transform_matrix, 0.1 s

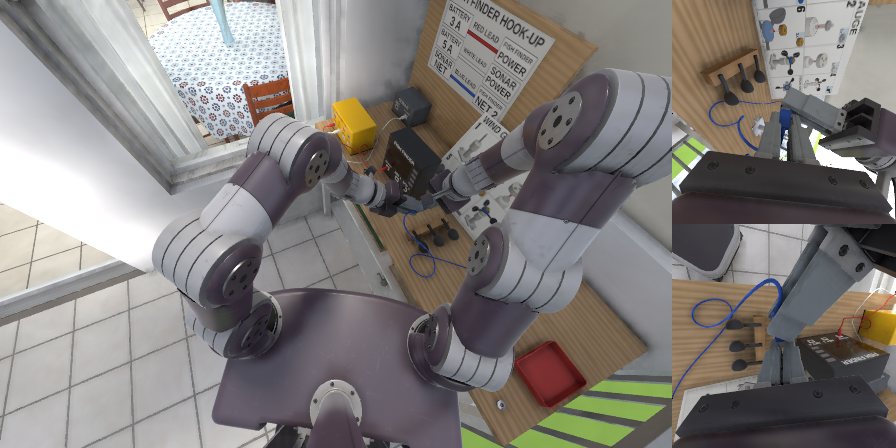R 436 -195 213, 25 24 -94, 67 66 35, 7. L 410 -161 223, 11 -87 -47, 1 -47 88, 15. Base. Camera 8 7 807, 49 6 -87, 12 -99 0
right matrix: -0.701 0.666 0.254 0.436 0.713 0.660 0.237 -0.195 -0.010 0.347 -0.938 0.213; gripper: 0.007
left matrix: 0.994 0.006 0.111 0.410 0.101 -0.474 -0.875 -0.161 0.047 0.880 -0.472 0.223; gripper: 0.015
base: 0.000 0.000 0.000

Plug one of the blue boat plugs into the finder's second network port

right matrix: -0.702 0.666 0.253 0.436 0.712 0.660 0.238 -0.195 -0.009 0.348 -0.938 0.213; gripper: 0.028
left matrix: 0.994 0.008 0.113 0.410 0.103 -0.474 -0.874 -0.161 0.047 0.880 -0.472 0.223; gripper: 0.000
